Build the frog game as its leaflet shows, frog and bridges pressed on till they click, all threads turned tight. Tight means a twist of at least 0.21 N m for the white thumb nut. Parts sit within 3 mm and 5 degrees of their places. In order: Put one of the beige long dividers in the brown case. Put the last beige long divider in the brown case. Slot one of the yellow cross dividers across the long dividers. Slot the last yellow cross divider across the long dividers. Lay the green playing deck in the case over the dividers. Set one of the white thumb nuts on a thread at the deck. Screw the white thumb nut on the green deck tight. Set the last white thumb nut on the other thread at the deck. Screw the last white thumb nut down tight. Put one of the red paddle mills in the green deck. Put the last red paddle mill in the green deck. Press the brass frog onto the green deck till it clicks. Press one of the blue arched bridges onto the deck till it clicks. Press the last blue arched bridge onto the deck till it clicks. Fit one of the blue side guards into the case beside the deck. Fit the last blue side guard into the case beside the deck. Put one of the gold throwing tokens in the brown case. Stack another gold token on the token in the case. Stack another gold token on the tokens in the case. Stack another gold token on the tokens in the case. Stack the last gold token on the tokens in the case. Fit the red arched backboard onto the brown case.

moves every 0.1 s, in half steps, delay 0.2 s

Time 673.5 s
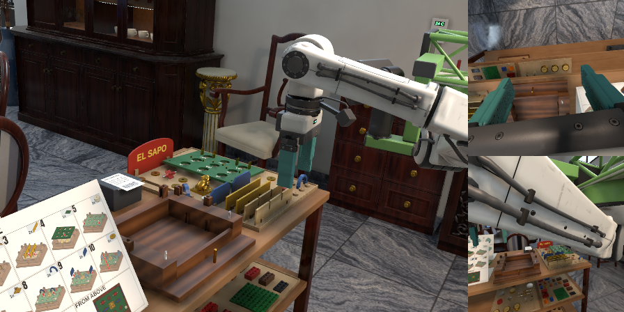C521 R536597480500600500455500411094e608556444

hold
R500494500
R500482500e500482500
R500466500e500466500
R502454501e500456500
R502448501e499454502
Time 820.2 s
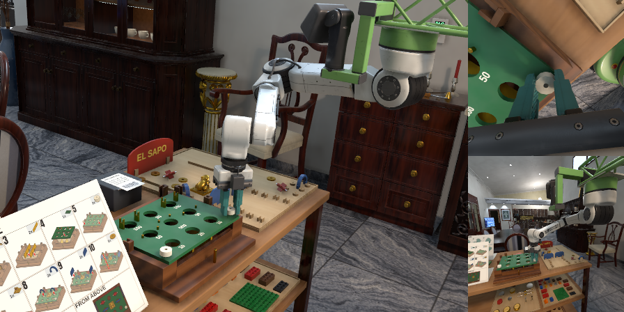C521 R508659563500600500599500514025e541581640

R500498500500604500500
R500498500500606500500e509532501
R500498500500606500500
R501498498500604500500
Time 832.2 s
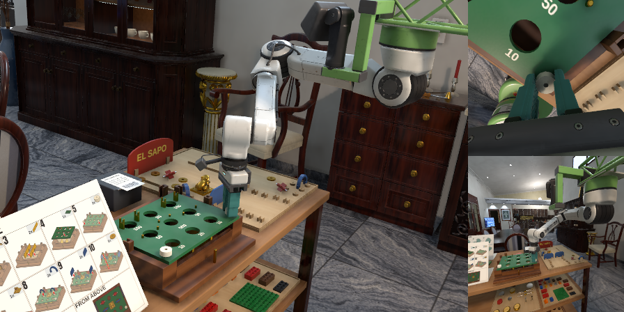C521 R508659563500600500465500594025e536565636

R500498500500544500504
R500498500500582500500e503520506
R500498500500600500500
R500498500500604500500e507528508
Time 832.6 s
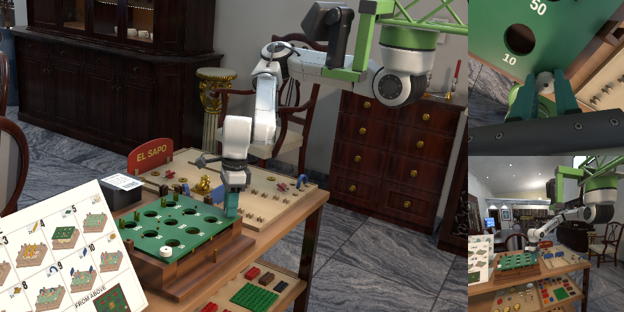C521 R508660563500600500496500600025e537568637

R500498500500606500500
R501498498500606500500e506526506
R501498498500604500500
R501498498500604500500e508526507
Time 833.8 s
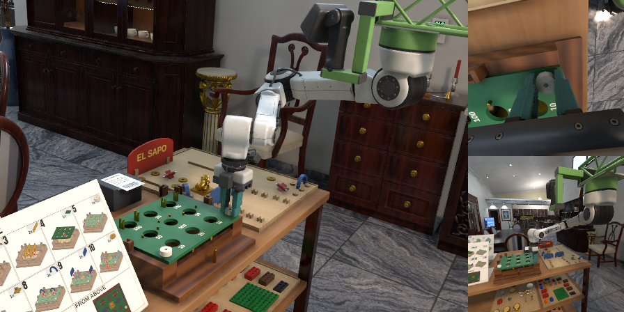C521 R508660563500600500573500432025e543588641

R500498500500604500500e510534499
R500498500500604500500
R501498498500604500500
R500498500500606500500e513538494
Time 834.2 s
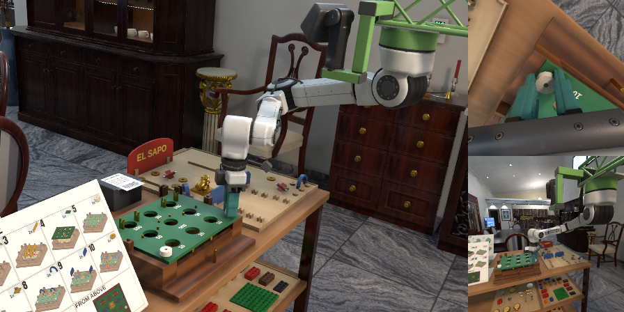C521 R508660563500600500504500400025e545595640

R500498500500606500500
R500498500500604500500e512538491
R500498500500604500500
R500498500500598500510e513536489
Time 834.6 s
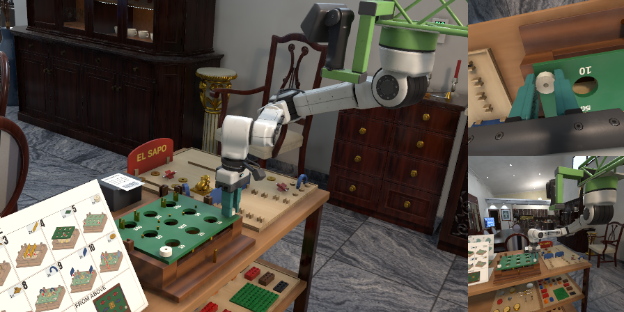C521 R508660563500600500432500426025e548604639

R500498500500562500500
R500498500500522500500
hold
hold
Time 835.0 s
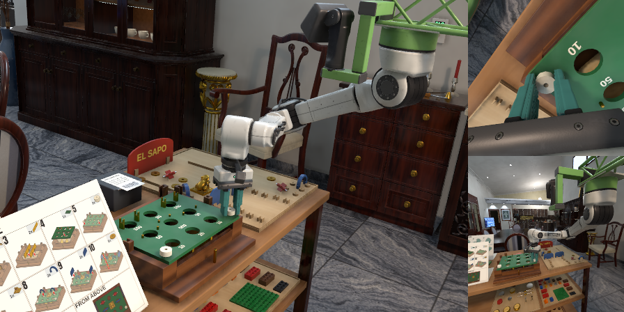C521 R508660563500600500406500465025e550610637

hold
R501500498500492500500
R501500498500456500500
R500498500500418500500e486464508
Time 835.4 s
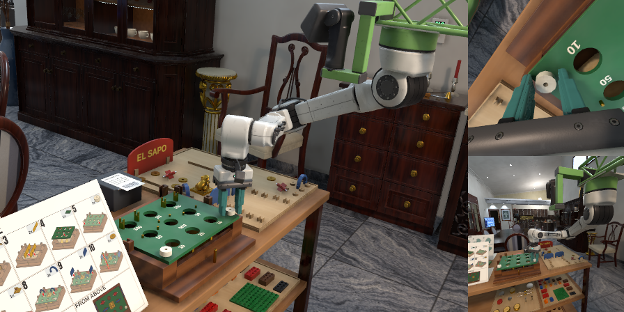C521 R508659563500600500407500463035e550609637

R500498500500400500500
R502500501500396500500
R502500501500394500500e484458507
R501498498500394500500
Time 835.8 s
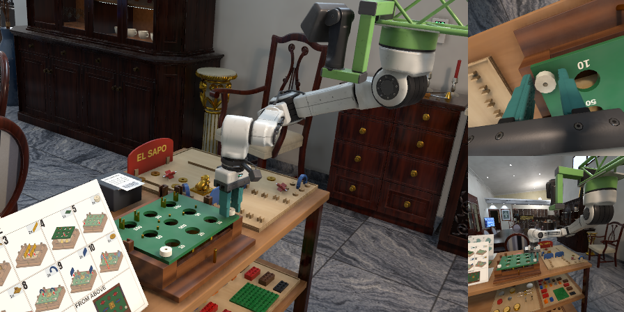C521 R508659563500600500451500413035e547602639

R501498498500396500500e485458503
R500500500500396500500
R500498500500396500500
R500500500500396500500e487458502
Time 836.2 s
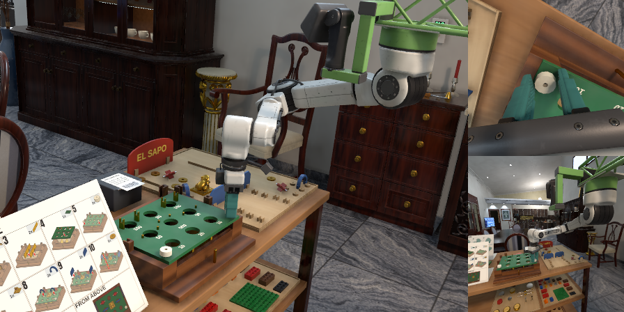C521 R508659563500600500528500404035e544593640

R500498500500396500500
R502498501501394498500
R500498500500394500500
R500500500500396500500e490466497
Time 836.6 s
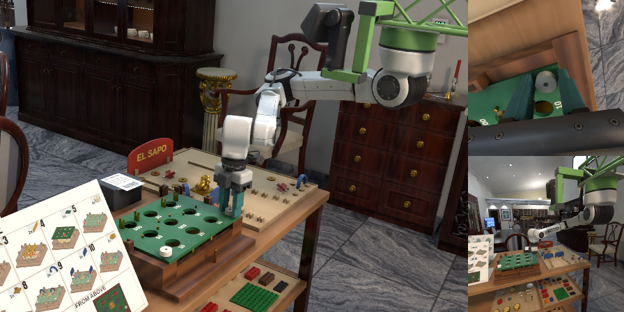C521 R508659563500600500587500452035e542585640

R502500501500396500500
R500498500500396500500
R500498500500396500500e491470492
R500498500500394500500
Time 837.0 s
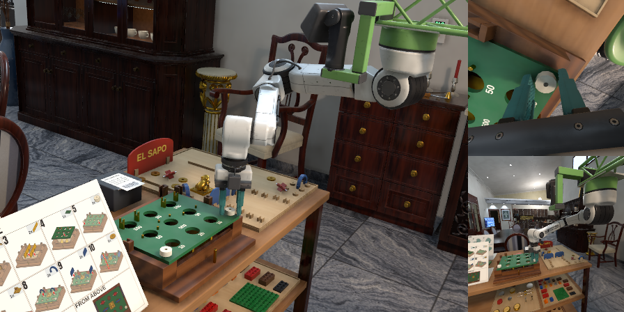C521 R508659563500600500596500527035e540578640

R500500500500394500500e492470493
R500500500500396500500
R500498500500396500500e492468491
R502498501500396500500
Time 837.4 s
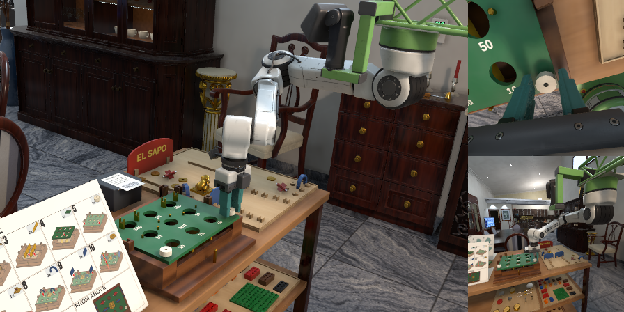C521 R508659563500600500549500587035e538572638

R501498498500396500500
R501500498500402500500e493472489
R499500502500438500500
hold
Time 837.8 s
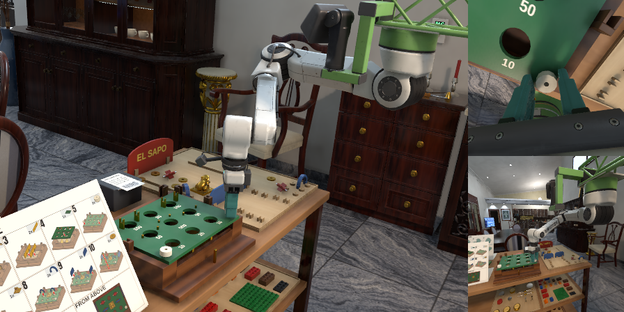C521 R508659563500600500475500597035e536566636

hold
R501498498500500500500
R501498498500500500484
R500500500
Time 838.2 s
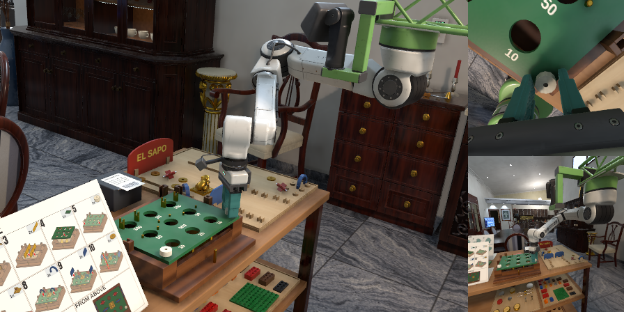C521 R508659563500600500465500594035e536565636

hold
hold
hold
hold
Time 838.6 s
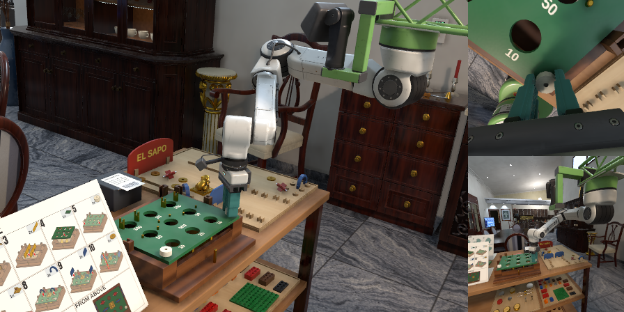C521 R508660563500600500465500594025e536565636

R500498500500506500493
R500498500500540500504
R500498500500578500500
R500498500500596500500
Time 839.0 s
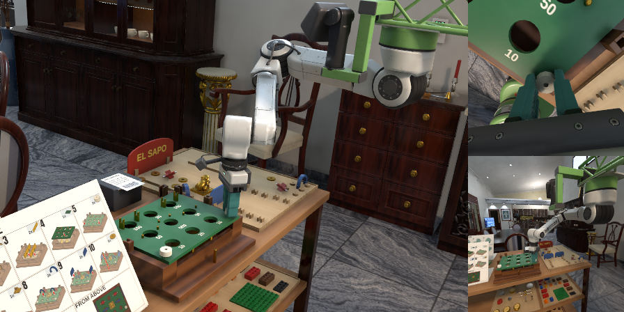C521 R508660563500600500477500597025e536566636

R500498500500598500500e504522505
R500498500500598500500
R500498500500598500500
R500498500500598500500e506526506
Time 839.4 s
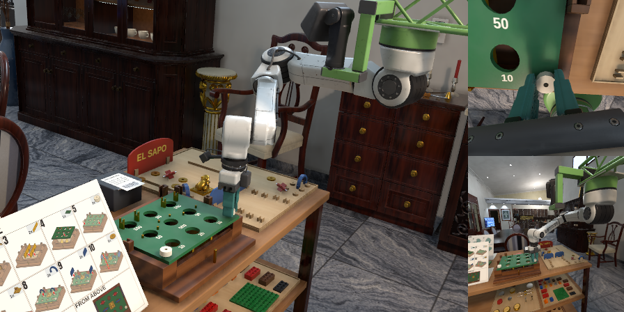C521 R508660563500600500547500588025e538571638

R501498498500598500500
R501498498500598500500e506522506
R501498498500598500500
R500498500500598500500
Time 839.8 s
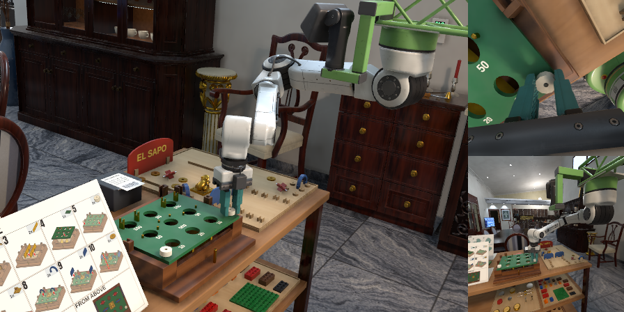C521 R508660563500600500594500534025e539577639

R500498500500598500500
R500498500500598500500e508528502
R501498498500594500500
R501498498500572500500
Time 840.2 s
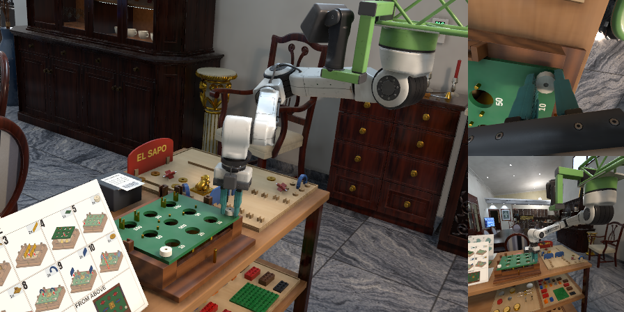C521 R508660563500600500592500462025e542584640

R500498500500548500500
R500498500500538500500e502504501
R500498500500536500500
R501498498500534500500
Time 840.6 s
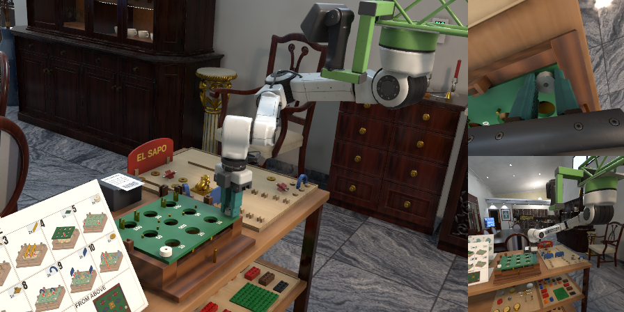C521 R508660563500600500568500427025e543588641

R500498500500534500500
R500498500500536500500
R500498500500536500500
R500498500500536500500
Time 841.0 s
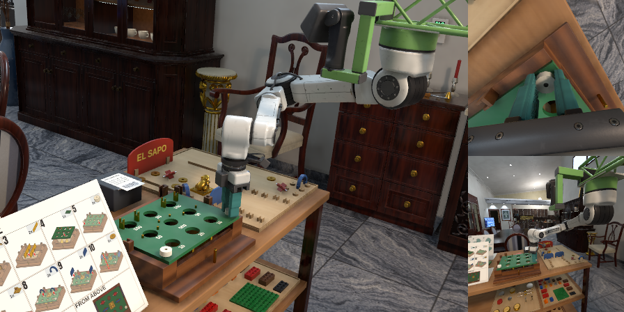C521 R508660563500600500546500411025e544590641

R500498500500536500500
R500498500500534500500
R500498500500534500500e501506498
R500498500500536500500
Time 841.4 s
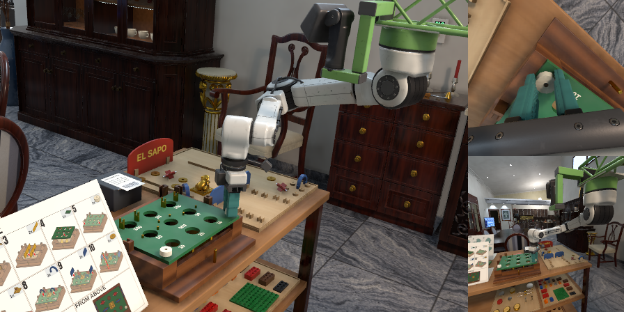C521 R508660563500600500521500402025e545594640

R500498500500536500500
R500498500500536500500
R500498500500534500500
R500498500500526500500
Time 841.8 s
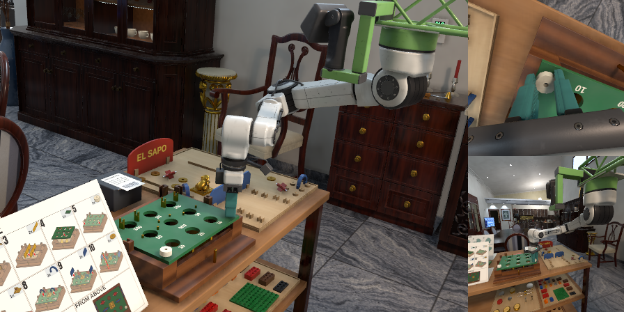C521 R508660563500600500495500400025e545596640

R500498500500518500500
R500498500500514500500
R500498500500514500500
R500498500500514500500
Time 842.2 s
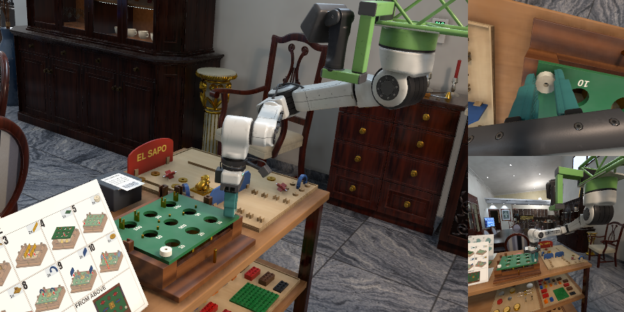C521 R508660563500600500481500402025e546598640

R500498500500514500500e498498499
R500498500500514500500
R500498500500514500500
R500500500500500500500
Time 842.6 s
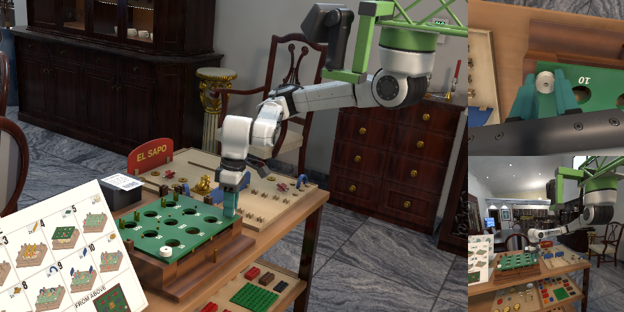C521 R508660563500600500472500404025e546598640

hold
hold
hold
hold
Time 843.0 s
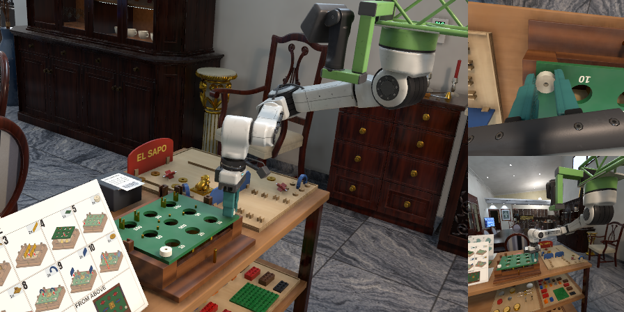C521 R508660563500600500472500404025e546599640

R500500500500498500512
hold
hold
hold
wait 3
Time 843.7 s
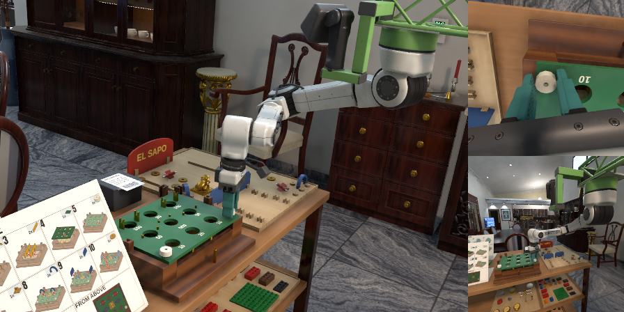C521 R508660563500600500472500404037e546599640

hold
R502474501
R504452505500498500500
R512452523500494500497
R522466545500488500500e526470543
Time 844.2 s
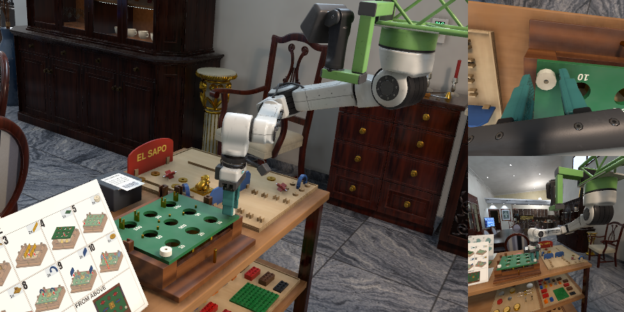C521 R508655563500600500473500404037e546596641

R535482568500482500500
R543498582501478498500
R544510588501478498500
R546516589500476500500
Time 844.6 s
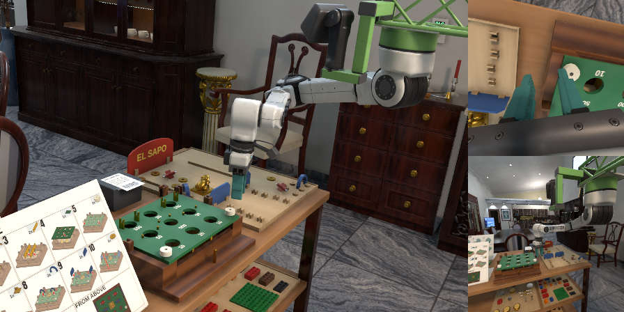C521 R515650577500600500485500401034e556592652

R546516589500476500500e590486561
R545516590500476500500e591478555
R543518589500476500500
R544518588501478498500
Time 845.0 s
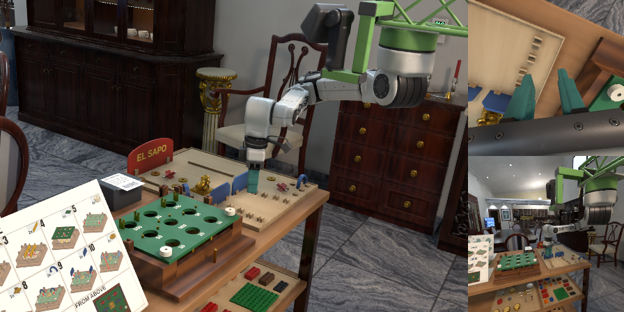C521 R525654596500600500503500400034e576589665

R546518589501478498500
R546518589500476500500e599474529
R546518589500476500500e597470524
R544518588500476500500e594470517
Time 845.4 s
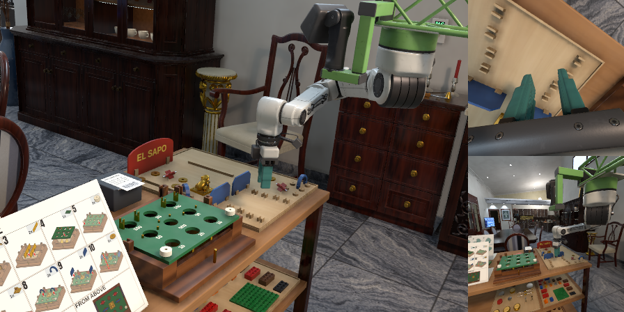C521 R536658615500600500521500402034e598585673

R543518589500476500500e588468511
R545516590502476501500
R545518590502478501500
R544518588500478500500
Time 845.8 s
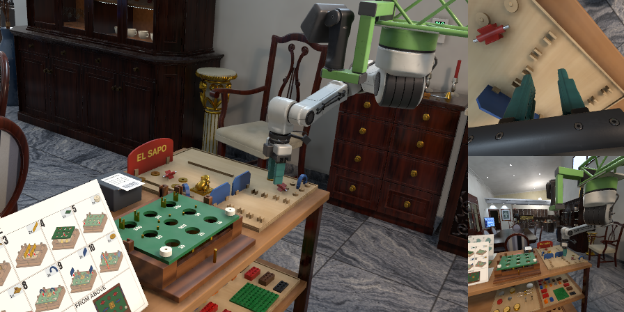C521 R546662634500600500538500407034e618579675

R541520581500478500500
R536522569501480498500
R525526549501486498500
R514526531500492500500e513498498
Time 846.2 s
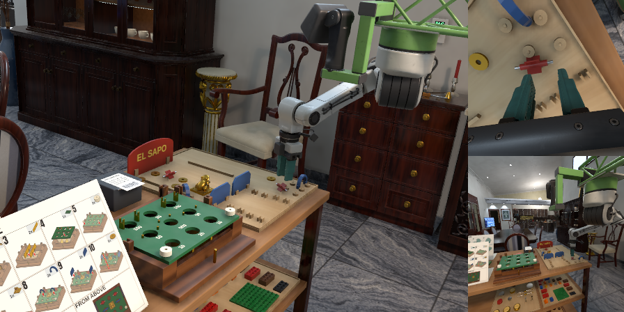C521 R555667651500600500552500415034e631574673

R508516514
R502504504
hold
hold
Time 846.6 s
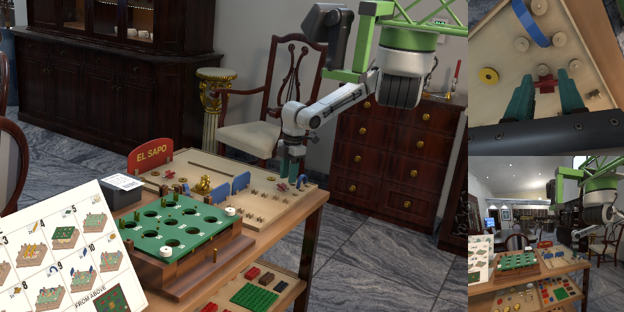C521 R557671655500600500555500417034e633574673

R498488499500486500500
R497480498498472499500
R496482495497464498500
R496488495497462498500
R497492498498464499500
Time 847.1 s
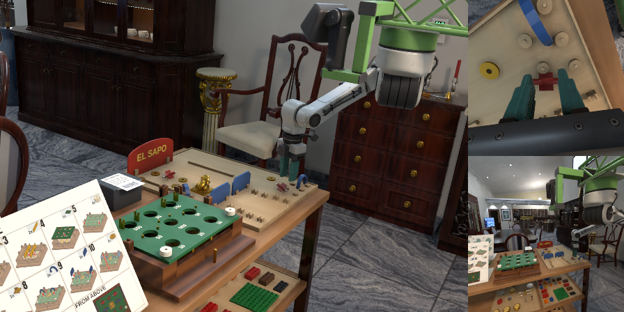C521 R557668655501600499566499425034e631570674

R497494498499464497500
R497496498498462496500
R496498495498462496500
R498498496498464496500
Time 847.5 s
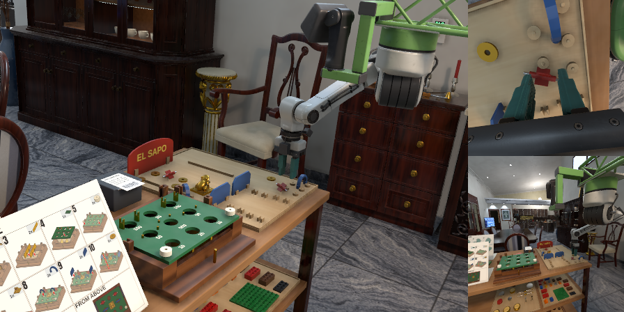C521 R556666654503600498584496446034e627566674

R497498498499464497500
R497498498499464497500e478482501
R497498498499462497500
R496498500499462497500
